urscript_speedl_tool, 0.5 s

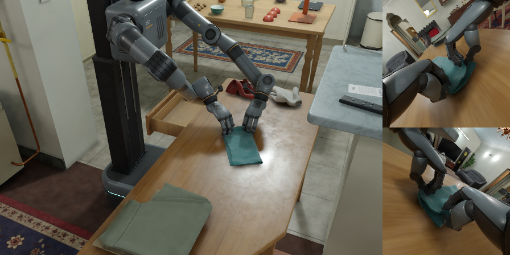R 143 919 1307, 18 97 -15, 52 -22 -83, 2, tips 19 43 119, 25 61 123, 6 63 123, -14 62 121. L 237 920 1319, -15 98 -13, 38 19 90, 0, tips 18 -49 116, 24 -56 122, 6 -59 122, -14 -61 121. Base. Camera 1657, -1 57 82, 100 1 0

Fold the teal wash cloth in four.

speedl(in_tool([0.001, 0.008, 0.008, -0.15, 0.01, -0.01]), a=5) # right
rq_move(255) # right
set_thumb([0.000, 0.011, -0.005]) # right
set_index([0.000, -0.010, -0.003]) # right
set_middle([0.000, -0.008, -0.001]) # right
set_ring([0.001, -0.005, 0.000]) # right
speedl(in_tool([0.000, -0.009, 0.003, 0.14, 0.01, 0.00]), a=5) # left
rq_move(255) # left
set_thumb([0.000, 0.004, 0.004]) # left
set_index([0.001, 0.000, 0.003]) # left
set_middle([0.000, 0.005, 0.002]) # left
set_ring([0.000, 0.012, 0.000]) # left
set_base([0.000, 0.000, 0.000])
